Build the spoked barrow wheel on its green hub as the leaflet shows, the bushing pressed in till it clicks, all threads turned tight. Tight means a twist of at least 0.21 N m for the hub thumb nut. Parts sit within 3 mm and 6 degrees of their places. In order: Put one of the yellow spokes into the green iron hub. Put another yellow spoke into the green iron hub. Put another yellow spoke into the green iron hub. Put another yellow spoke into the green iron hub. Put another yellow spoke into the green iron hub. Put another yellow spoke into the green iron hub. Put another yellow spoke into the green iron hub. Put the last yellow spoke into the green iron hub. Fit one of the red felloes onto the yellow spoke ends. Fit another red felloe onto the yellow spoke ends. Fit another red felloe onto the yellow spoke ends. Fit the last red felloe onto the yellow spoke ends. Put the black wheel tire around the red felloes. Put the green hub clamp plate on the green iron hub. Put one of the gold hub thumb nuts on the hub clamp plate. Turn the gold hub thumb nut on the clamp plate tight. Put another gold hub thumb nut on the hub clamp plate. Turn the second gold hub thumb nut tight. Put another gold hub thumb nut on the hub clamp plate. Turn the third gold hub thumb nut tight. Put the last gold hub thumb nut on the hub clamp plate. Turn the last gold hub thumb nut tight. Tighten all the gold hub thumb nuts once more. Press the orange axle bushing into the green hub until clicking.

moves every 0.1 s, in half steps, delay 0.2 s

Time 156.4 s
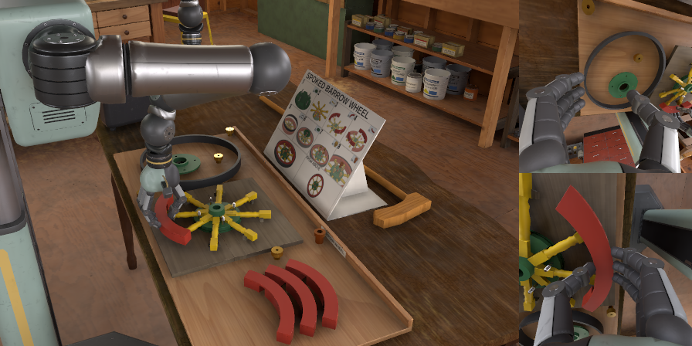C530 R438689527492600499410492458023t500477644i523515647m500517646r477516647e502585496 L448657656503597476544477413064t500542645i523461647m500461647r477461647e377561661

hold
hold
R500492497
R500486497
R498488499
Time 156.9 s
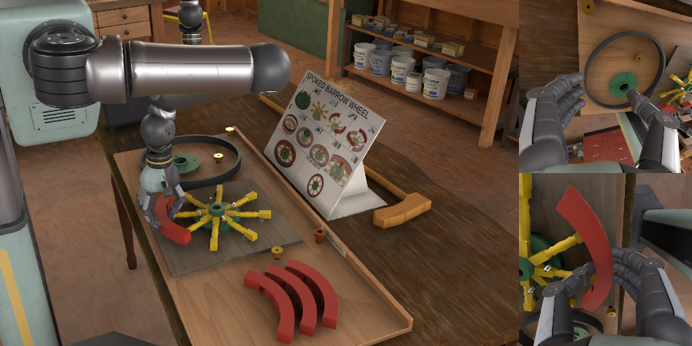C530 R438689527492600499409492458023t500477644i523515647m500517646r477516647e502585496 L448657656503597476544477413064t500542645i523461647m500461647r477461647e377561661

R498494499
hold
hold
hold
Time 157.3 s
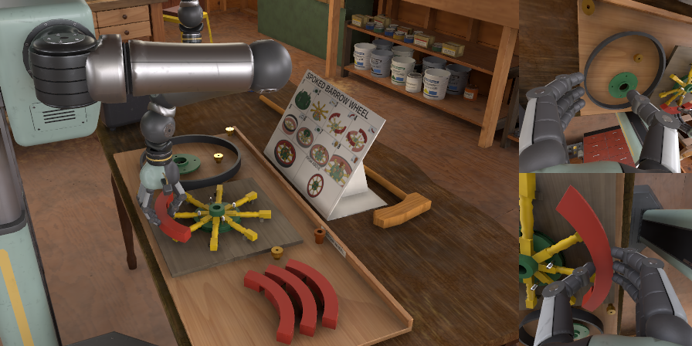C530 R438687527492600499410492458023t500477644i523515647m500517646r477516647e502584496 L448657656503597476544477413064t500542645i523461647m500461647r477461647e377561661

R501500496
R503504495502498501500
R503506495502496501500
R503506495
R501506496
R498504499
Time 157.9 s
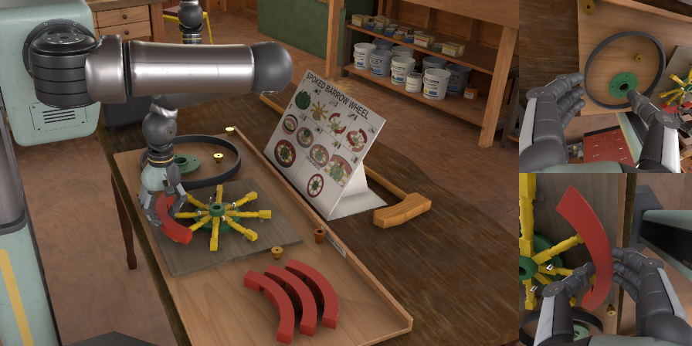C530 R439688527491600500410492457023t500477644i523515647m500517646r477516647e503584494 L448657656503597476544477413064t500542645i523461647m500461647r477461647e377561661

R497502500
R500502497
R501502496
R500502497
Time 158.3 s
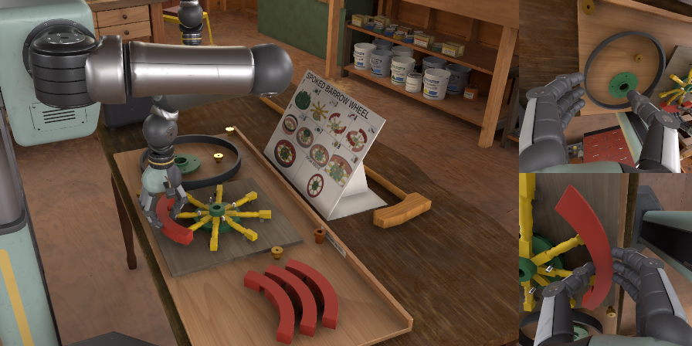C530 R439689527491600499410492457023t500477644i523515646m500517646r477516647e503585494 L448657656503597476544477413064t500542645i523461647m500461647r477461647e377561661

R500504500t500522492r500483493
R500508500
R498510499
R500510497
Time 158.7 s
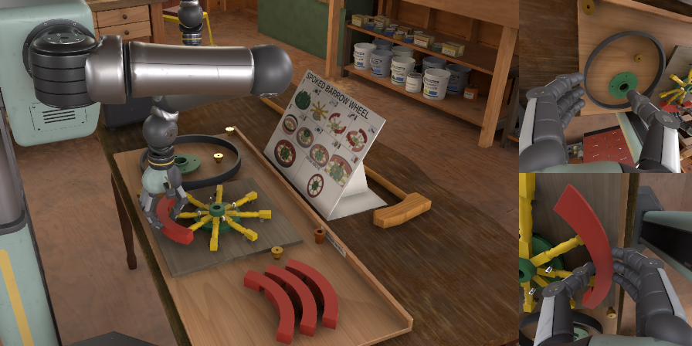C530 R439690527492600499410492457023t500477644i523515646m500517646r477515647e502586494 L448657656503597476544477413064t500542645i523461647m500461647r477461647e377561661

R500510497
R500510497t500524491i500484493m500490496
R498508499
R498508499
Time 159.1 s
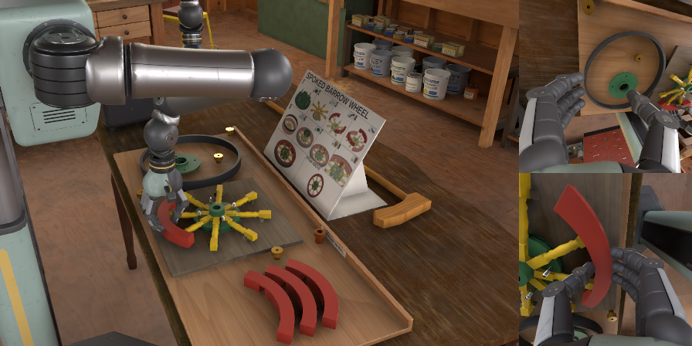C530 R439692527491600499410492457023t500476645i523514646m500516646r477515646e502588494 L448657656503597476544477413064t500542645i523461647m500461647r477461647e377561661

R500508500
R500506500
R498498499
hold
